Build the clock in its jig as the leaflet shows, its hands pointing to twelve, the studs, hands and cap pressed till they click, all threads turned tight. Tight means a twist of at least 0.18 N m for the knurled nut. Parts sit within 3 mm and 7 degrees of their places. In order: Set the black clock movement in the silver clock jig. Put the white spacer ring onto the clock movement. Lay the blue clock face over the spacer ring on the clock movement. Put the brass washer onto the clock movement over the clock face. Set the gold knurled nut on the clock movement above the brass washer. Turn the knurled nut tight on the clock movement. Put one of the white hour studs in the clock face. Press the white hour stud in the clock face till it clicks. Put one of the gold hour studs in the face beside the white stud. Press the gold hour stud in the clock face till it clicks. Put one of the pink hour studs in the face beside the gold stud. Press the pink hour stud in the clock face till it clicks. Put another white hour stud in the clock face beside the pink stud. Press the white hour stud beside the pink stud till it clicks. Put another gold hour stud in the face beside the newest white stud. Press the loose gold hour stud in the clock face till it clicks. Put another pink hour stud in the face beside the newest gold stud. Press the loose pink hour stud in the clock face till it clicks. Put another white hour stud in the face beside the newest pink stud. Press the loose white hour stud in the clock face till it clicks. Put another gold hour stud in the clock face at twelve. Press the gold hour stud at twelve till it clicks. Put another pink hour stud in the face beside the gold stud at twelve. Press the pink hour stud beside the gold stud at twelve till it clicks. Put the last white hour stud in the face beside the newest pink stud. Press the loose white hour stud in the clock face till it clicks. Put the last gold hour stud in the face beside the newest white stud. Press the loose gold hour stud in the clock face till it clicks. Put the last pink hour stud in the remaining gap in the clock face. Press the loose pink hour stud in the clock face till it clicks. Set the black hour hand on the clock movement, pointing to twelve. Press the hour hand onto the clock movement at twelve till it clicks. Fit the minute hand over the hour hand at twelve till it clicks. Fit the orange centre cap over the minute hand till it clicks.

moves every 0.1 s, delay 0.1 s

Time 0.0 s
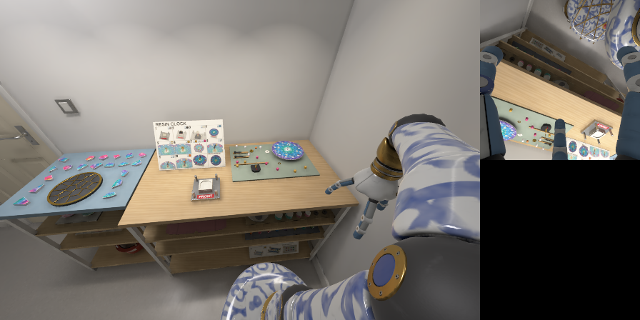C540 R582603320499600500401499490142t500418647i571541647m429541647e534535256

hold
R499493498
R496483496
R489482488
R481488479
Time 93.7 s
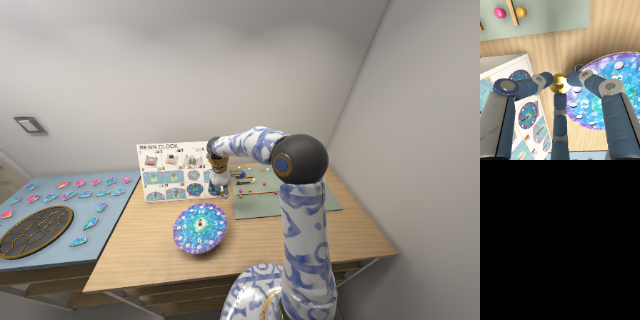C540 R478643366500600501455501410021t500482646i516509646m484509646e526548309

R471497464499456500500
R472496463499456500500
R473497464499457500500
R473498465500458501500
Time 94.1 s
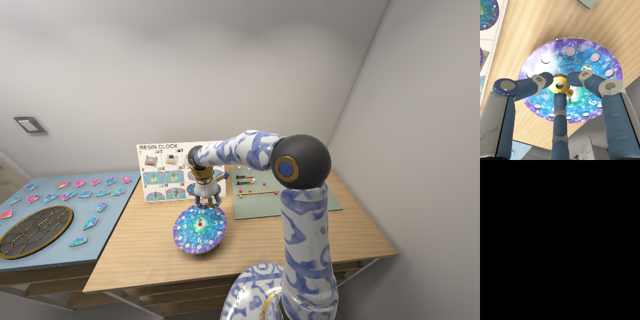C540 R466642350501600500519500402021t500482646i516509646m484509646e524546306

R478503471500466501500m516491491
R484508479499475500500i483491489m516490490
R491507489499486500500
R496503496i482491489m515489490
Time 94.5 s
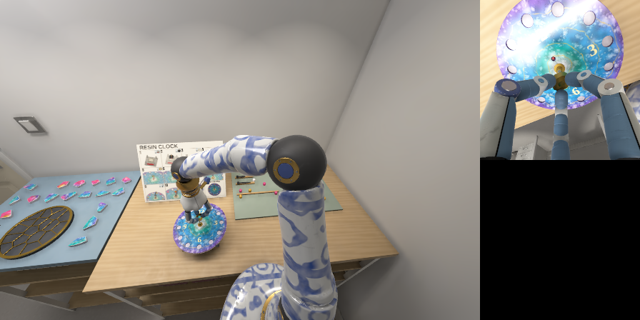C540 R457644339501600500562500421015t500485644i515508646m487510645e522546305

hold
hold
hold
hold
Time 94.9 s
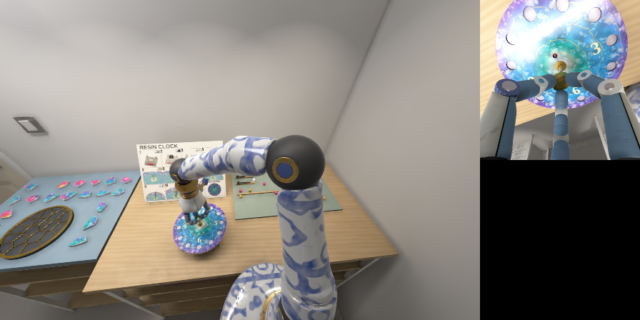C540 R457644338500600500562500421015t500486644i515508646m488510645e522546306

R500502502
R500505503
R500509502
R500512500
R499515500
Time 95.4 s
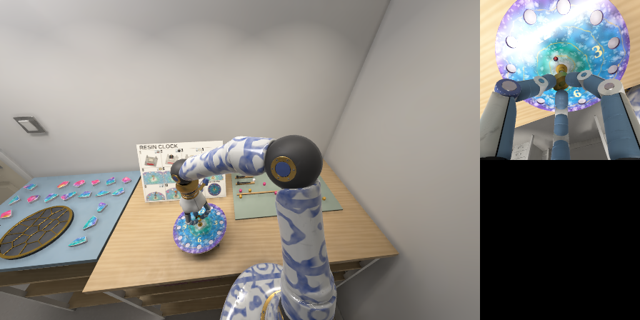C540 R457646339500600500562500421015t500486644i515508646m488510645e522547307

R499513500
R500507499
R500503500
hold
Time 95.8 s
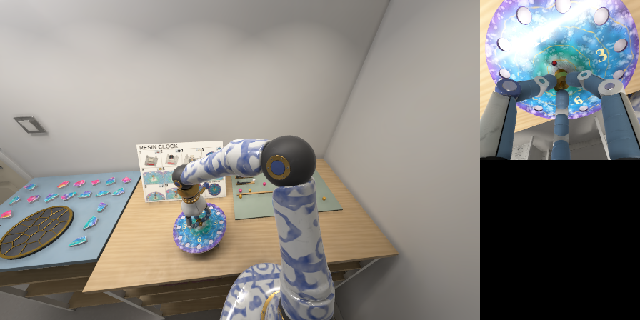C540 R457651339500600500562500421015t500486644i515508646m488511645e521548309

hold
R501501500
R501502500
R501503500
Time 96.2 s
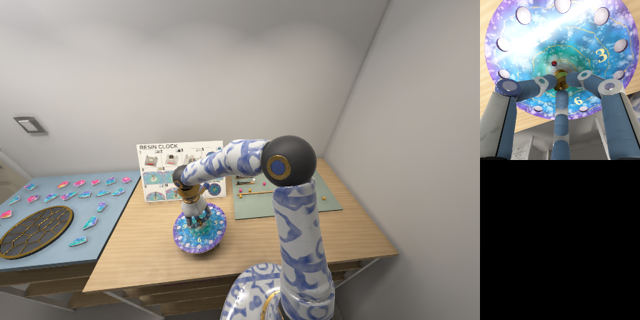C540 R457651339500600500562500421015t500486644i515508646m488510645e521548309

R500504501
R500505501
R500506501
hold
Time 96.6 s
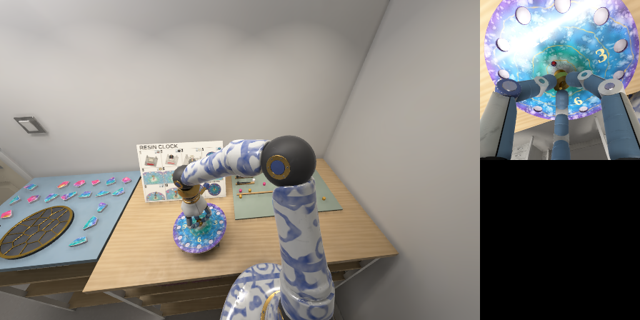C540 R457651339500600500562500421015t500486644i515508646m488510645e520548310

hold
R500501500
R500497500
R500496500
hold
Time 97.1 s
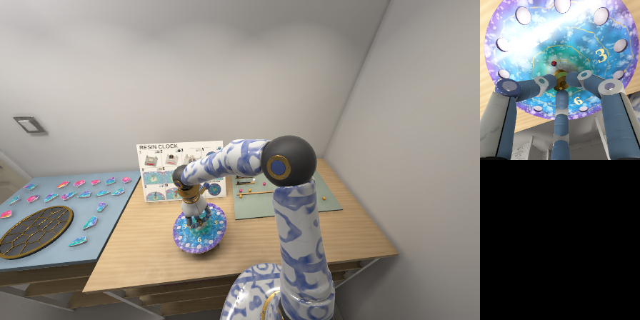C540 R457651339500600500562500421015t500486644i515508646m488510645e521548309

hold
hold
R501502500
R501505500
R500505500
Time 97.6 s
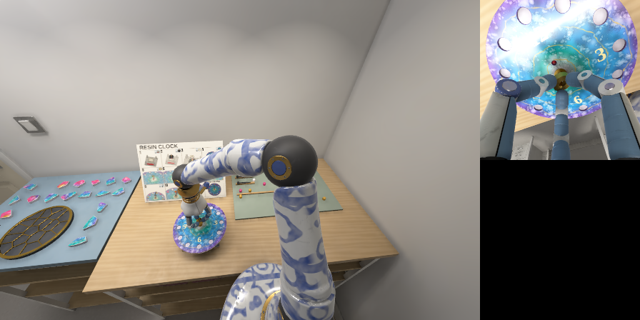C540 R457651339500600500562500421015t500486644i515508646m488510645e521548309

R500504500
R500505500
R500506501
hold
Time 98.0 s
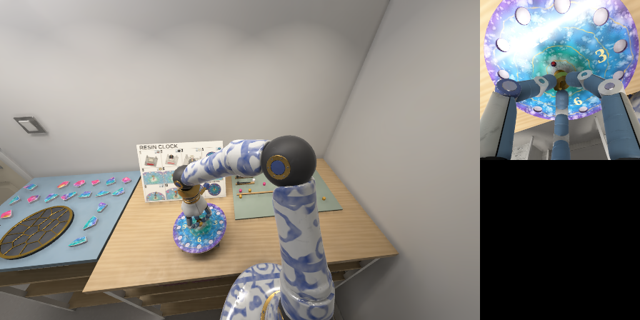C540 R457651339500600500562500421015t500486644i515508646m488510645e521548310

hold
R500501500
R500497500
R500496500
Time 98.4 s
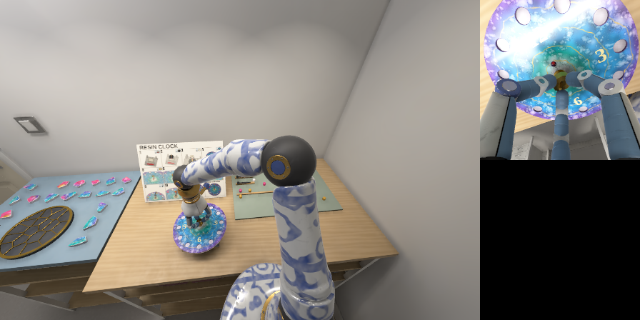C540 R457651339500600500561500421015t500486644i515508646m488510645e521548309

hold
hold
hold
R500501500
R500503501
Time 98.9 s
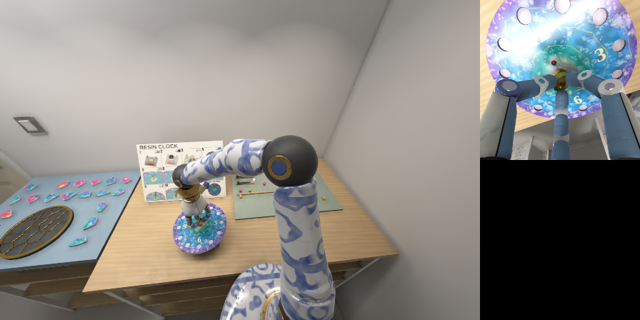C540 R457650339500600500562500421015t500486644i515508646m488510645e521548309

R500503501
hold
R501501501
R500501501
R499502502
